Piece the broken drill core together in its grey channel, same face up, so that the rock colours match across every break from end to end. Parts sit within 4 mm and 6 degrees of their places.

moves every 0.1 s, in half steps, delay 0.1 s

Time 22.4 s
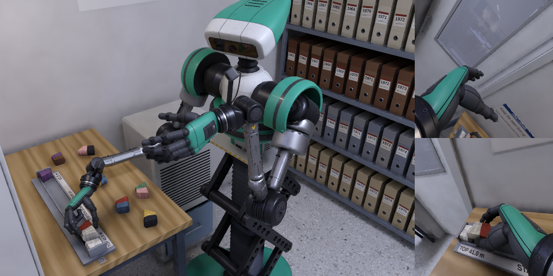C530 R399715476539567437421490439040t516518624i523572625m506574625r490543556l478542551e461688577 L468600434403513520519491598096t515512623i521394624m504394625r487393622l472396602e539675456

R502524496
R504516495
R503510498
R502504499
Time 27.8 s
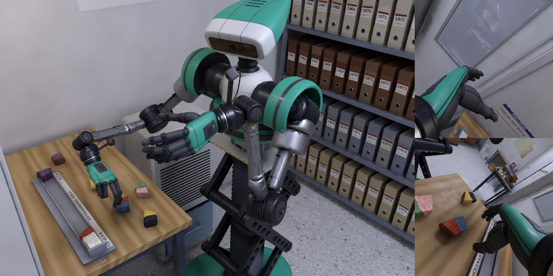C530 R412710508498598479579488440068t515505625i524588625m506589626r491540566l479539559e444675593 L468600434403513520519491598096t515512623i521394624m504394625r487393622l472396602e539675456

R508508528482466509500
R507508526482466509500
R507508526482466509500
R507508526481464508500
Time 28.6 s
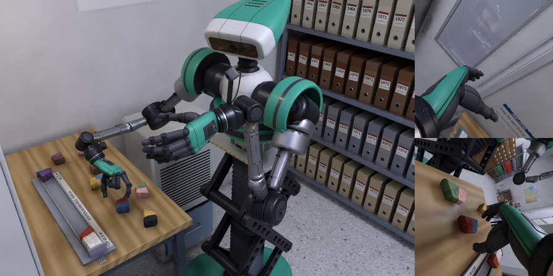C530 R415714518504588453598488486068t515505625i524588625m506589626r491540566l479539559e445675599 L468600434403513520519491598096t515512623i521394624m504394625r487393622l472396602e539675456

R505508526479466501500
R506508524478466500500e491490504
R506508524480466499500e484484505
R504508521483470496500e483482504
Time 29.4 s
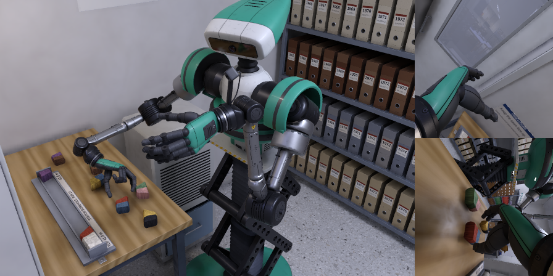C530 R417716525525576440596488525068t515505625i524588625m506589626r491540566l479539559e441671600 L468600434403513520519491598096t515512623i521394624m504394625r487393622l472396602e539675456

hold
hold
hold
R500508488502502503500
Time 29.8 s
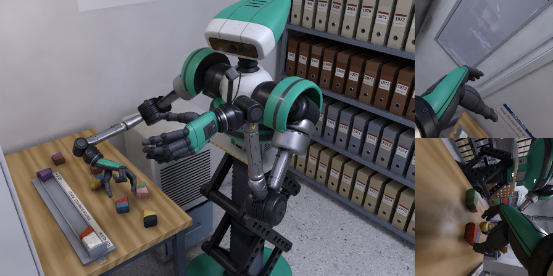C530 R417716526525576440596488525068t515505625i524588625m506589626r491540566l479539559e441670600 L468600434403513520519491598096t515512623i521394624m504394625r487393622l472396602e539675456

R500516478t500502500i500498500m500497500
R503524472502502503500t500503500m500498500
R504526473t501510500i500495500m500495499r500501498l500500498
R505528478t500503500m500496500r499500500l501500500
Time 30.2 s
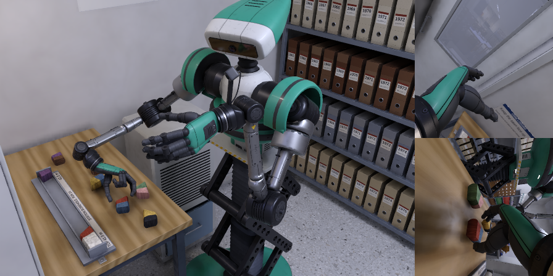C530 R417720522523577441596489524064t515507625i524586625m506587626r491540566l479539559e441671597 L468600434403513520519491598096t515512623i521394624m504394625r487393622l472396602e539675456

R505524482t500507500i500492500m500491500l500500501
R504518488t500509500i500488500m500488500
R501510494t500510500i500488500m500488500r500500501
R501504497t500510500i500488500m500488500
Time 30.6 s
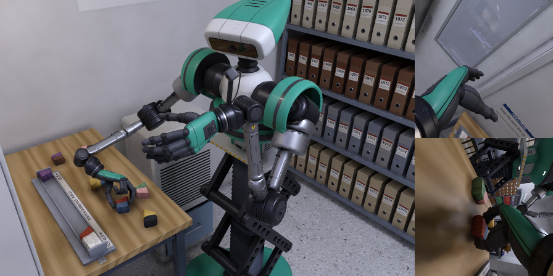C530 R418724518523577441596489524044t515517625i524575626m506575626r490540566l478539560e442673593 L468600434403513520519491598096t515512623i521394624m504394625r487393622l472396602e539675456

R500502500t501504499i500498499m500499499
Rt502514497i499495498m500496497r500500497l501500498
Rt502524494i499491497m500493496
Rm500491497r500500497l501500497
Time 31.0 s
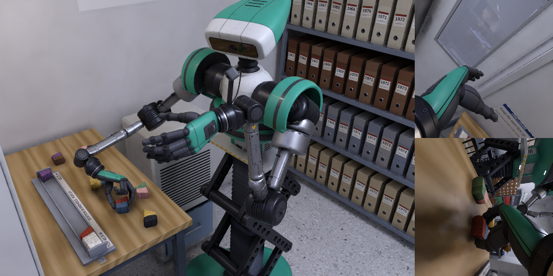C530 R418724518523577441597490524042t515518624i524575625m506574625r490540564l479539558e442673593 L468600434403513520519491598096t515512623i521394624m504394625r487393622l472396602e539675456

R501494502t503524495i499487498m500489498r500500497l501500497
R501480502t503523495
R500458500500502500500r500500497l501500498
R499436498498508501500m500489497r500500497l500500498
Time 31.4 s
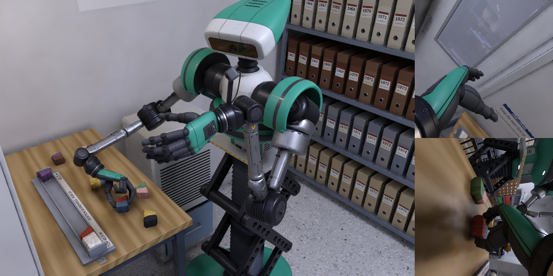C530 R418721518523577441597489524041t516518624i524575625m506573625r490540561l479539555e441672594 L468600434403513520519491598096t515512623i521394624m504394625r487393622l472396602e539675456

R497434495500518500500
R495448492500528500500t501523495r500501497l500500498
R493468485500536500500
R492482484498540501500l500501498
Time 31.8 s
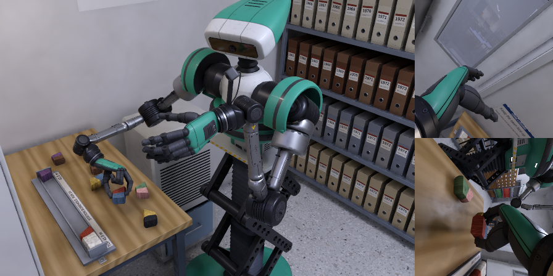C530 R417711516512577438599490507041t516518624i524574625m506573625r490540558l479540553e442672601 L468600434403513520519491598096t515512623i521394624m504394625r487393622l472396602e539675456

R492488484498542501500
R492492484500542500500r500501499e518504536
R492494484500540500500e518502531
R491494482497540499500r500502499l500501499e518504529
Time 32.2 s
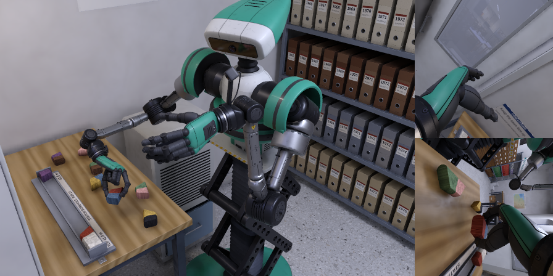C530 R414709513494578437597490478041t516518624i524574625m506573625r490541557l478541552e446673607 L468600434403513520519491598096t515512623i521394624m504394625r487393622l472396602e539675456

R491494482498540501500
R492496484500540500500
R491496482500540500500
R492498481498542501500
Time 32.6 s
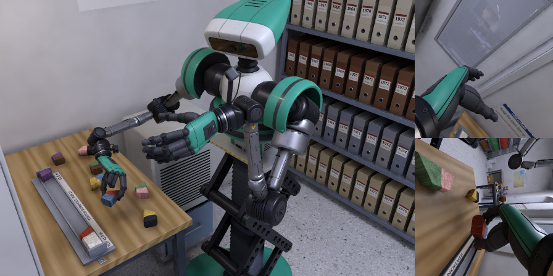C530 R411708509477578441587490452041t516518624i524574625m506573625r490543556l478541551e450674612 L468600434403513520519491598096t515512623i521394624m504394625r487393622l472396602e539675456

R492496481498542501500
R492496481498540501500
R491496482500540500500
R490498480500540500500
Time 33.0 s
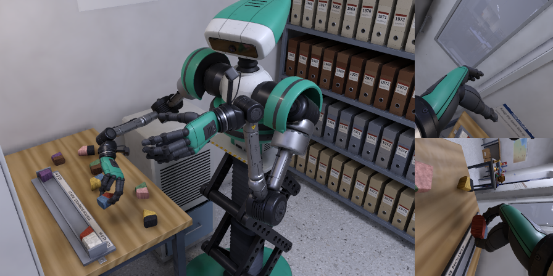C530 R409708506461577450571491430041t516518624i524574625m506573625r490543556l478541551e454676615 L468600434403513520519491598096t515512623i521394624m504394625r487393622l472396602e539675456

R490498480500542500500
R490500480498542501500
R490498480498542501500
R490500480500540500500
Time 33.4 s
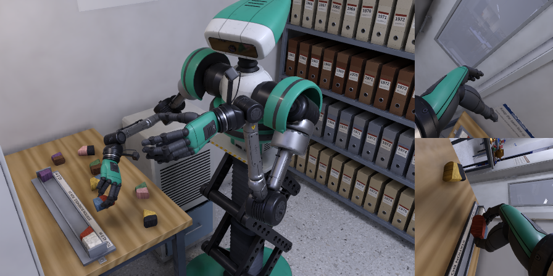C530 R406708503448577463548491413041t516518624i524574625m506573625r490543556l478541551e457678613 L468600434403513520519491598096t515512623i521394624m504394625r487393622l472396602e539675456

R490498480500542500500e535538463
R487500480500542500500e543544453
R487500480500542500500
R486502483501542502500
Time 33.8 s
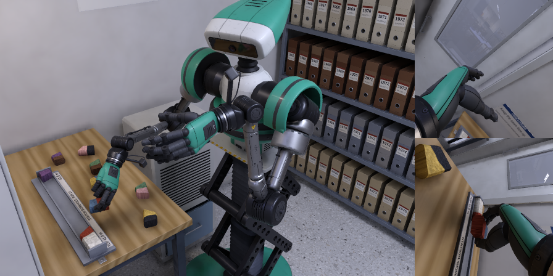C530 R403709499441577477525490404041t516518624i524574625m506573625r490543556l478541551e462684607 L468600434403513520519491598096t515512623i521394624m504394625r487393622l472396602e539675456

R488500482501542502500
R487500480500542500500
R487502480500542500500
R485502481501542502500
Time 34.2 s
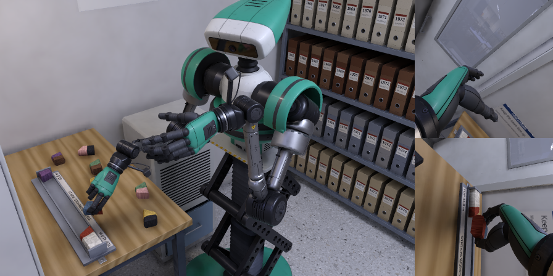C530 R400709496437577496494490401041t516518624i524574625m506573625r490543556l478541551e472692591 L468600434403513520519491598096t515512623i521394624m504394625r487393622l472396602e539675456

R487504480501542502500e519510438
R487502480500540500500e493500449
R487502480500540500500e477492458
R484502479500542500500e469486456
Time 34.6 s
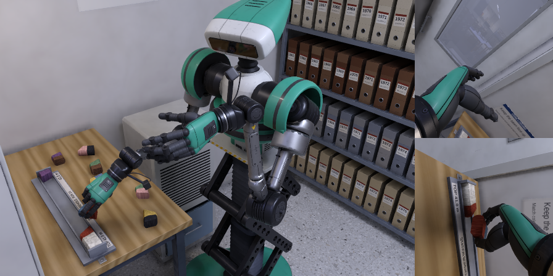C530 R398710492438577514467491406041t516518624i524574625m506573625r490543556l478541551e473693581 L468600434403513520519491598096t515512623i521394624m504394625r487393622l472396602e539675456

R486504478500542500500e465482453
R486502478500540500500e461480451
R486502478500540500500e460476450
R486502478500540500500e458470446
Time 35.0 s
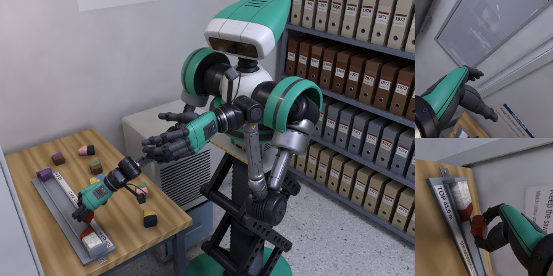C530 R395710489443577529445491417041t516518624i524574625m506573625r490543556l478541551e467690574 L468600434403513520519491598096t515512623i521394624m504394625r487393622l472396602e539675456

R485502481500538500500e462466446
R486502483500534500500e467466450
R491502487500528500500e476472456
R495500489500520500500e484478468
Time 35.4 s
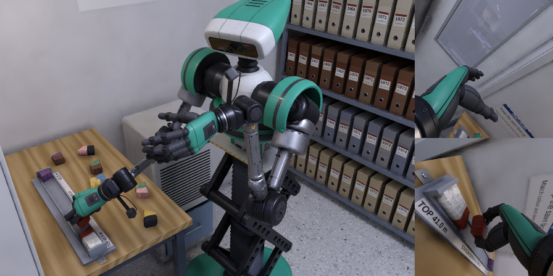C530 R392711486453577544424491436041t516518624i524574625m506573625r490543556l478541551e459682561 L468600434403513520519491598096t515512623i521394624m504394625r487393622l472396602e539675456

R497498495500512500500e490486480
R499498498
hold
hold
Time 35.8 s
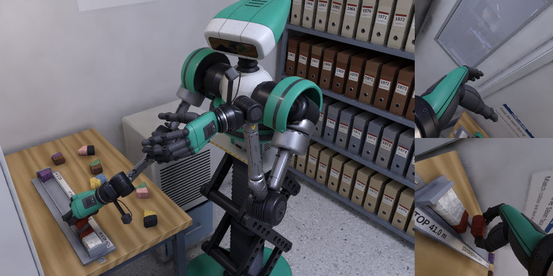C530 R392711485456577547421491440041t516518624i524574625m506573625r490543556l478541551e457681559 L468600434403513520519491598096t515512623i521394624m504394625r487393622l472396602e539675456

hold
R502508499502498503500
R502520499504498507500
R503530498
R502532496
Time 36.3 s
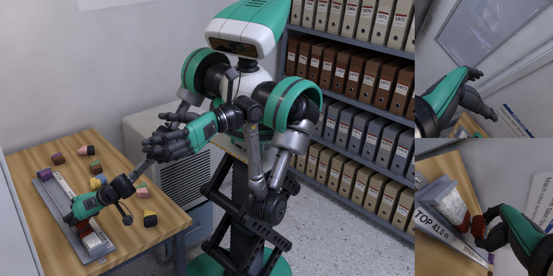C530 R392714485453574548421490439041t516518624i524574625m506573625r490543556l478541551e458681559 L468600434403513520519491598096t515512623i521394624m504394625r487393622l472396602e539675456

R504530495
R504522495
R504514495
R502510499
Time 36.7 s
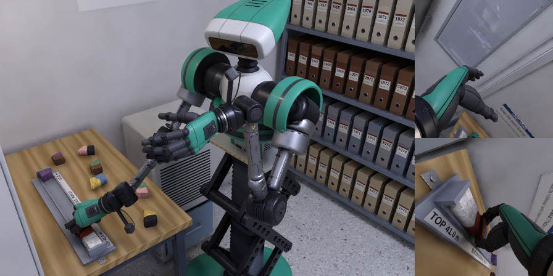C530 R393720484453574548422490439041t516518624i524574625m506573625r490543556l478541551e459681558 L468600434403513520519491598096t515512623i521394624m504394625r487393622l472396602e539675456

R502506499
R502504499
hold
R500500500
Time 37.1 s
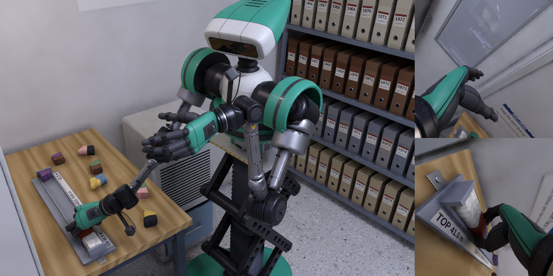C530 R393721484453574548422490439041t515518624i524574625m506573625r490543556l478541551e459681557 L468600434403513520519491598096t515512623i521394624m504394625r487393622l472396602e539675456

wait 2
Rt500512498i499494499m500494498
Rt499500500i500499500m500499500
Rt500499500i500501500m500501500
Rt500499500i500502500m500502500
Rt501499500i500503500m500503500
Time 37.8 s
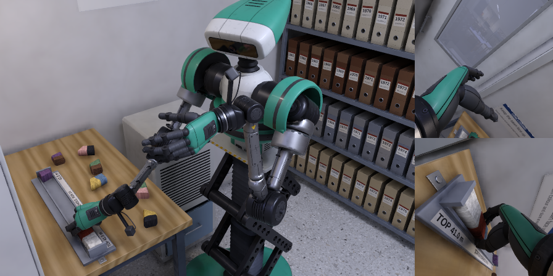C530 R393721484453574548422490439046t515515624i524576626m506575625r490543556l478541551e459681558 L468600434403513520519491598096t515512623i521394624m504394625r487393622l472396602e539675456

Ri500502500m500502500
hold
R500500500
Rt500501500m500501500r500499502l500499501
hold
Rl500500501
R500498500t500497500i500503500m500503500r500500501l501500501
R500486500t499491500i500509500m500509500r500500502l500500503
R501470502t499490500i500510500m500510500l501499503
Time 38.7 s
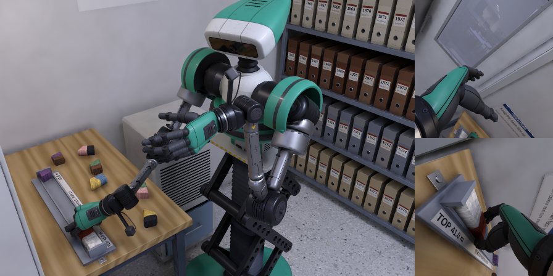C530 R393721484453574548422490439049t516515624i524578626m507578625r490542558l478541552e459681558 L468600434403513520519491598096t515512623i521394624m504394625r487393622l472396602e539675456

R501446509500496500500r500499506l501498504
R500432519499492498500t500497500l501498503e475500535
R499440539498480497500r500499505l501499503e469506570
R500458555498468497500l500500502
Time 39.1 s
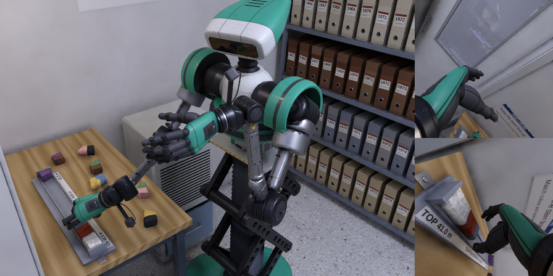C530 R393710486452575545424490436068t515505625i524588626m507588625r491541564l479539557e455682564 L468600434403513520519491598096t515512623i521394624m504394625r487393622l472396602e539675456

R501478561497462495500
R503484556497460495500l500500501
R502492551500460496500l500500501
R502496547500460496500
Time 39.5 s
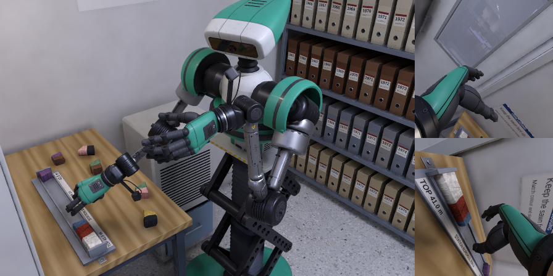C530 R393706496444577530443490418068t515505625i524588626m507588625r491540566l479539559e453683586 L468600434403513520519491598096t515512623i521394624m504394625r487393622l472396602e539675456

R500500545500460496500
R499500543500460496500
R501502542500460496500
R502504539500460496500
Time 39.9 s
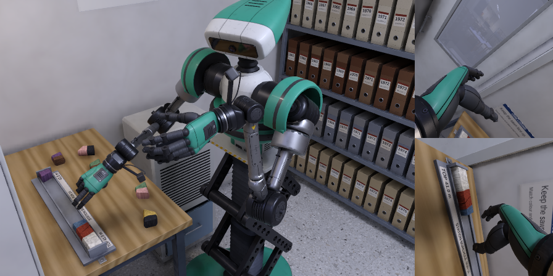C530 R393706505440579513467491406068t515505625i524588626m507588625r491540566l479539559e450677605 L468600434403513520519491598096t515512623i521394624m504394625r487393622l472396602e539675456

R502504539500460496500
R500504540500460496500
R499504539500460496500
R499506539500458496500
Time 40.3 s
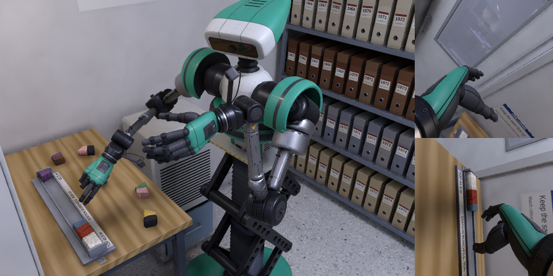C530 R393706512441580496494491401068t515505625i524588626m507588625r491540566l479539559e446664620 L468600434403513520519491598096t515512623i521394624m504394625r487393622l472396602e539675456

R502508539501458497500
R500508540501460497500
R500508540502462496500
R497506540502464496500
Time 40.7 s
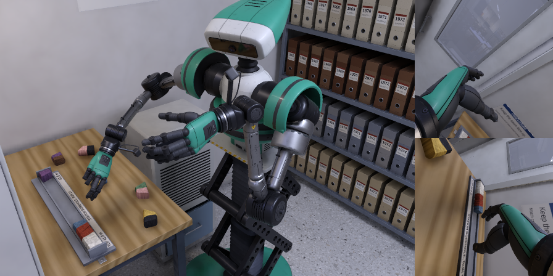C530 R393707519445581480522491403068t515505625i524588626m507588625r491540566l479539559e441647629 L468600434403513520519491598096t515512623i521394624m504394625r487393622l472396602e539675456

R497508540501464497500
R497508540499462498500e507486515
R498506544499458498500
R499506546498456497500
